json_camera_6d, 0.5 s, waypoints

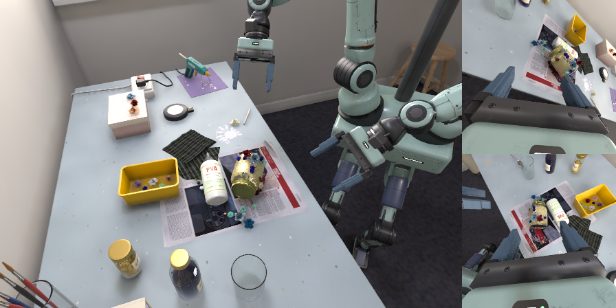R 57 -188 785, -9 99 4, -99 -9 5, 81. L 240 40 710, -75 54 39, -40 -83 38, 94. Camera 679, -5 -72 -69
{"right": {"position": [0.057, -0.188, 0.785], "rotation": [-0.051, 0.033, -0.998, -0.994, -0.094, 0.047], "gripper": 0.081}, "left": {"position": [0.240, 0.040, 0.710], "rotation": [-0.527, -0.126, -0.841, -0.402, -0.835, 0.376], "gripper": 0.094}}

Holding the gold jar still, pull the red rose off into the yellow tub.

{"right": {"position": [0.056, -0.165, 0.787], "rotation": [0.056, 0.137, -0.989, -0.997, -0.040, -0.062], "gripper": 0.072}, "left": {"position": [0.209, 0.034, 0.739], "rotation": [-0.434, -0.058, -0.899, -0.571, -0.754, 0.324], "gripper": 0.094}}
